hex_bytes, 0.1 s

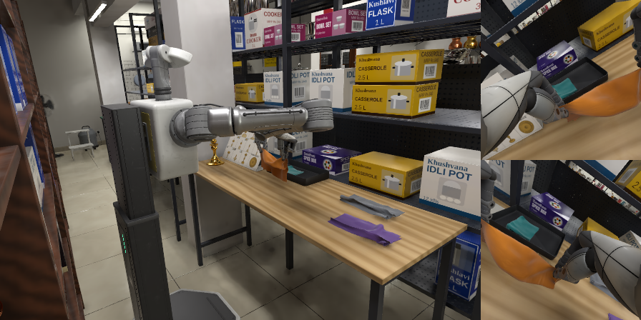R 194 412 1422, -6 99 9, 84 0 54, 0, tips 17 41 135, 19 56 136, 7 49 67, -11 46 60. L 94 412 1586, 6 99 -8, -84 0 -54, 0, tips 17 -42 135, 18 -57 136, 7 -48 68, -11 -47 60. Base. Camera 597, -2 28 96, 100 6 0

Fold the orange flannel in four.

7E881086E800800800FFF8008008008008008008008008008008008007ED7EF867800800800FEA800800800800800800800800800800800800800800800
